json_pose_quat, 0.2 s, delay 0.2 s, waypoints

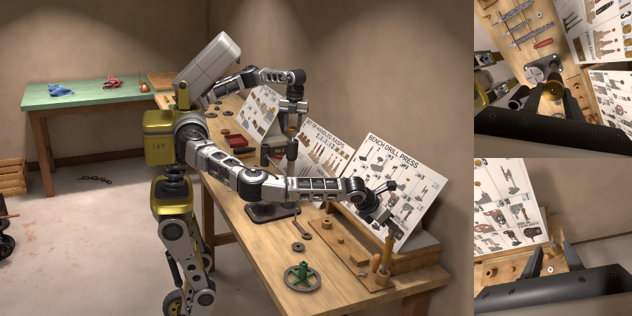R 639 -508 256, 69 15 -71, 21 -98 1, 40. L 459 15 371, 0 1 -100, 90 -43 -1, 39. Base. Camera 14 -1520 1005, 13 89 -44, 99 -14 1
{"right": {"position": [0.639, -0.508, 0.256], "rotation": [0.038, -0.918, -0.100, -0.381], "gripper": 0.040}, "left": {"position": [0.459, 0.015, 0.371], "rotation": [0.004, -0.845, -0.535, -0.001], "gripper": 0.039}, "base": [0.000, 0.000, 0.000]}

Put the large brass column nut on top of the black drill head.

{"right": {"position": [0.639, -0.507, 0.256]}, "left": {"position": [0.460, -0.004, 0.363], "rotation": [0.002, -0.746, -0.666, -0.001], "gripper": 0.029}, "base": [0.000, 0.000, -0.001]}
